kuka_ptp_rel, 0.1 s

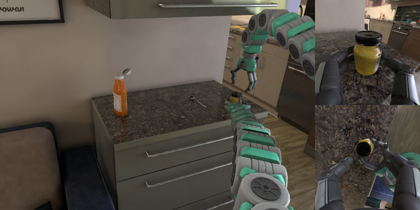R joints 71 13 -18 9 26 29 150, 571 -682 144, 13 -12 -98, -97 20 -15, 69, tips 0 -44 145, 12 42 146, -12 43 147. L joints -42 28 -12 6 30 -4 64, 588 -695 41, 50 -85 -14, -86 -51 0, 52, tips 0 35 145, 12 -34 147, -12 -35 146. Camera 143 466 589, 57 -69 -44, -76 -64 2

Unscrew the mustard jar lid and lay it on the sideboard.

R: PTP_REL {A1 -0.03, A2 -0.01, A3 -0.01, A4 0.07, A5 0.03, A6 -0.07, A7 -0.07}
R: GRIP(69.6)
L: PTP_REL {A1 0.17, A2 0.02, A3 -0.14, A4 0.00, A5 -0.21, A6 -0.15, A7 -0.14}
L: GRIP(37.4)
L: SET_index({index_x 0.0, index_y 1.0, index_z -0.1})
L: SET_middle({middle_x 0.0, middle_y 1.0, middle_z -0.1})
